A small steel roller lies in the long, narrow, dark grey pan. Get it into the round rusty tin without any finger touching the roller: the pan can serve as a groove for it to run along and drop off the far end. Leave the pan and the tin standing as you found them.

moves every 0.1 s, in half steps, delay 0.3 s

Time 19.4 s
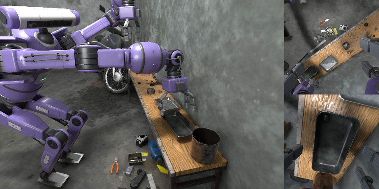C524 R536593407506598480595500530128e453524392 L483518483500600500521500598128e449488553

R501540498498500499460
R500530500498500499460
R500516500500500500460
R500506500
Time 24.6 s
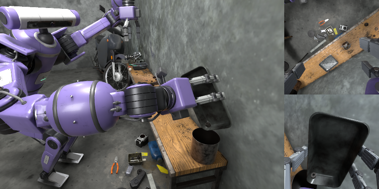C524 R547550366578520559558443442101e415545336 L483518483500600500521500598128e449489553

R493504481519498487500e503550521
R495502487516500490500e502536519
R496500494e502518510
hold
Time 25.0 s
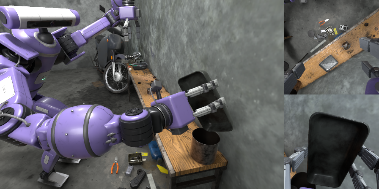C524 R545550360579500562552447434101e415558340 L483518483500600500521500598128e449488553

hold
hold
hold
hold
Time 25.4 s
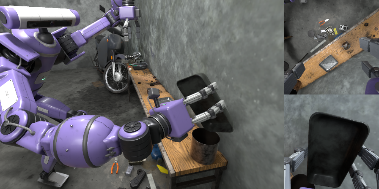C524 R544551358578492562550449430101e415563342 L483518483500600500521500598128e449488553

R497488507492496503500
R493478514483494508500e501476489
R491470520475494510500
R489474524470492512500
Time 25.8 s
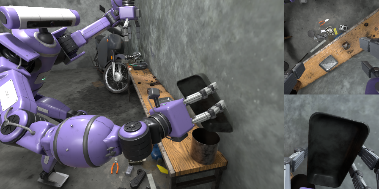C524 R544551358578492562550449430101e415563342 L483518483500600500521500598128e449488553

R489482528468490516500
R489488532468492516500
R487496536469492514500
R488502539469490514500
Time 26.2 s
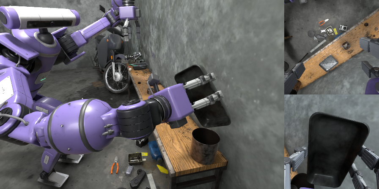C524 R543545363575509565557442442101e415555338 L483518483500600500521500598128e449488553

R489508543469490514500
R490512546469492514500
R490520546466492515500
R489524548466490515500
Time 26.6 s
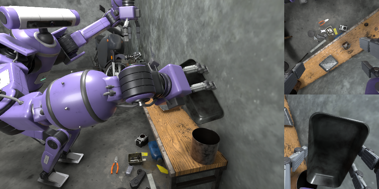C524 R540545371568534565568438461101e417543337 L483518483500600500521500598128e449488553

R490528550469490514500
R490534550469492514500
R490538549469492514500e530474525
R491540547469490514500e534476531
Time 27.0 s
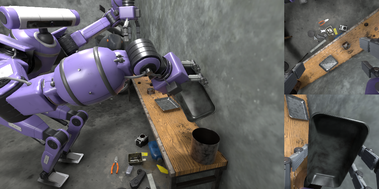C524 R538550382557559557578440484101e422534340 L483518483500600500521500598128e449488553

R491544547468490516500e538482538
R492548545468492516500e539486540
R494552541469492514500
R494554537469490514500
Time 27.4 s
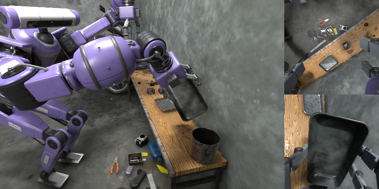C524 R536559393546577544585448503101e430530347 L483518483500600500521500598128e449488553

R495556533469490514500
R496558527469492514500
R500560520467492513500
R501560512467492513500
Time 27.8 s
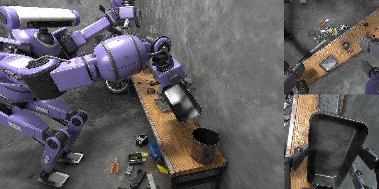C524 R535569401534589528590460518101e436529354 L483518483500600500521500598128e449489553

R503560508469492514500
R504560502469490514500e530504567
R505558498470492512500
R506552496474494512500
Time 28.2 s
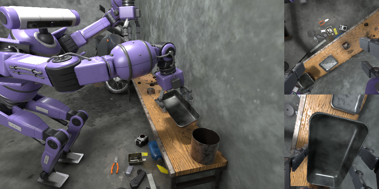C524 R535583406522597507592476532101e444530367 L483518483500600500521500598128e449489553

R504546497481494509500
R502542496487496505500
R502534496493498501500
R501526498
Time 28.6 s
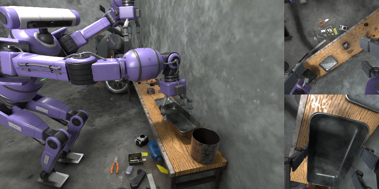C524 R536597405510598486591496541101e451533385 L483518483500600500521500598128e449489553

R500514500500500500500
hold
hold
hold
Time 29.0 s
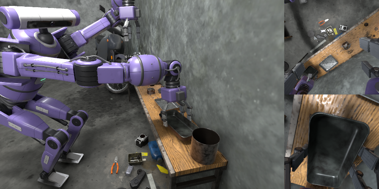C524 R536603405509598481591500542101e452536387 L483518483500600500521500598128e449489553

R500500500500500500527
hold
hold
hold
hold
